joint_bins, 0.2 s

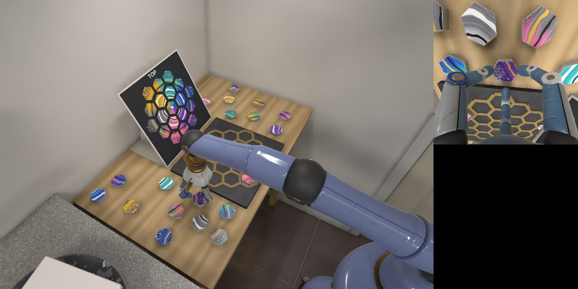R joints 9 65 -27 51 27 69 13, 648 -211 42, 0 1 -100, 71 -70 -1, 49, tips 0 -33 146, 28 16 147, -28 16 146. Torso joints 528. Base. Camera 486 320 892, 12 -66 -74, -98 -17 -1

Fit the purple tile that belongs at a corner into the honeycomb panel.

129 131 129 128 128 125 128 88 128 128 128 128 128 128 128 128 128 128 128 128 128
